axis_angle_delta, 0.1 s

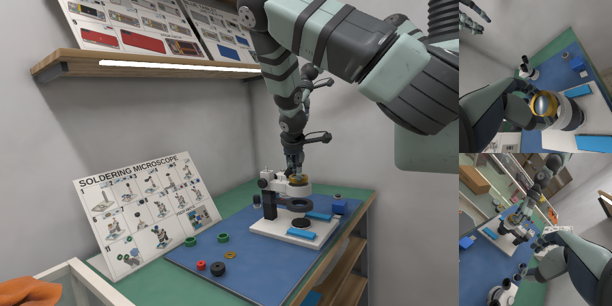R 471 -238 344, -1 0 -100, 9 100 0, 42, tips 13 12 104, 20 67 105, 6 67 105, -8 34 55. L 396 -23 193, 1 0 -100, -51 86 0, 50, tips 13 -9 105, 20 -71 106, 5 -72 105, -8 -36 47. Base. Camera 41 677 420, 65 -74 -18, -76 -65 -11

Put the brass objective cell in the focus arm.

right position: 0.0 0.0 0.0; gripper: 4.2; thumb: 0.0 0.0 0.0; index: 0.0 0.0 0.0; middle: 0.0 0.0 0.0; ring: 0.0 0.0 0.0
left position: 0.0 0.1 -0.4; rotation: 0.18 0.98 0.00 1.0; gripper: 3.5; thumb: 0.1 -1.1 -0.1; index: 0.0 0.6 0.0; middle: 0.0 0.6 -0.1; ring: 0.0 0.0 0.0
base: 0.0 0.0 0.0
